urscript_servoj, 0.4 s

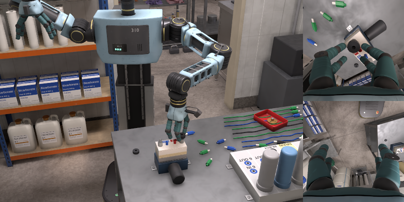R joints 167 58 -130 96 -51 116 123, 363 -330 490, 0 0 -100, 0 100 0, 112, tips 19 -66 131, 19 66 131, -19 66 131, -19 -66 131. L joints 77 42 -79 84 -100 91 16, 540 219 146, 0 0 -100, 91 -42 0, 34, tips 18 25 131, 19 -25 131, -19 -24 131, -19 25 131. Torso joints 770. Base. Camera 1599 171 908, -86 -4 -50, -3 100 -2
servoj([2.9189, 1.0122, -2.2730, 1.6774, -0.8937, 2.0159, 2.1480]) # right
rq_move(0) # right
set_thumb([0.019, -0.066, 0.131]) # right
set_index([0.019, 0.066, 0.131]) # right
set_middle([-0.019, 0.066, 0.131]) # right
set_ring([-0.019, -0.066, 0.131]) # right
servoj([1.3513, 0.7284, -1.3801, 1.4608, -1.7404, 1.5941, 0.2764]) # left
rq_move(177) # left
set_thumb([0.018, 0.025, 0.131]) # left
set_index([0.019, -0.025, 0.131]) # left
set_middle([-0.019, -0.024, 0.131]) # left
set_ring([-0.019, 0.025, 0.131]) # left
set_torso([0.770])
set_base([0.000, 0.000, 0.0000])

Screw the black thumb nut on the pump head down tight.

servoj([2.9194, 1.0128, -2.2730, 1.6784, -0.8934, 2.0158, 2.1486]) # right
servoj([1.3486, 0.6696, -1.3537, 1.3481, -1.7640, 1.6038, 1.3091]) # left
